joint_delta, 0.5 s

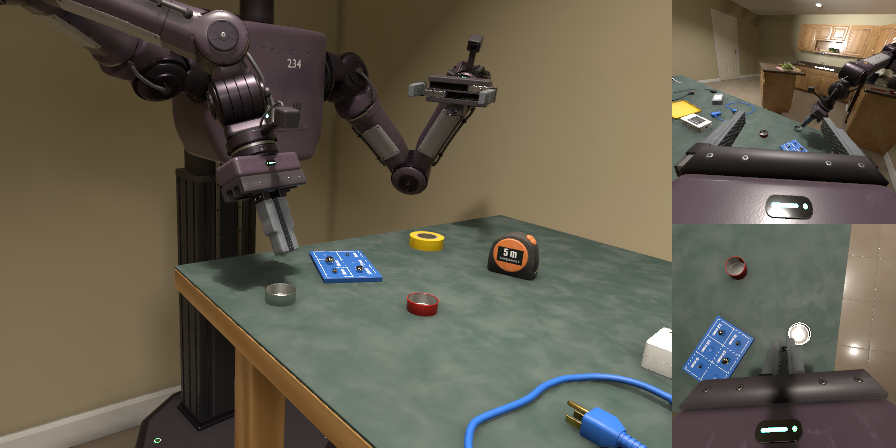R joints -42 121 42 132 -56 -11 -32, 471 -224 926, 48 7 -88, 13 -99 0, 8. L joints 16 37 19 129 -71 16 -109, 451 125 1130, 40 -91 -7, -92 -40 4, 110. Torso joints 651. Camera 1001 -620 1135, -71 65 -26, 66 75 6

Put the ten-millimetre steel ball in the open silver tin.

R509454465490503481453492 L500500500500500499500500
